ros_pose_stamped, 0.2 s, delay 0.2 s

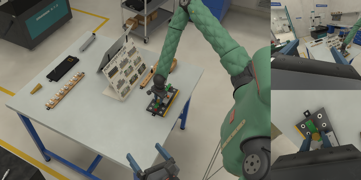R 526 -443 84, 0 0 -100, 80 -60 0, 36. L 527 306 693, 65 -76 -7, -74 -61 -30, 110. Base. Camera 468 743 1491, 12 -66 -74, -99 -15 -3
right_pose: {position: {x: 0.5256, y: -0.4435, z: 0.0836}, orientation: {x: -0.896, y: -0.445, z: -0.002, w: 0.000}}
right_gripper: {position: 0.0357}
left_pose: {position: {x: 0.5267, y: 0.3056, z: 0.6927}, orientation: {x: 0.612, y: -0.402, z: 0.655, w: 0.188}}
left_gripper: {position: 0.1100}
base: {forward: 0.0000, left: 0.0000, turn_left: 0.000}

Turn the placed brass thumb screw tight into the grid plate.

right_pose: {position: {x: 0.5266, y: -0.4434, z: 0.0848}, orientation: {x: -0.618, y: -0.786, z: -0.001, w: 0.002}}
left_pose: {position: {x: 0.5271, y: 0.3065, z: 0.6924}, orientation: {x: 0.612, y: -0.402, z: 0.655, w: 0.188}}
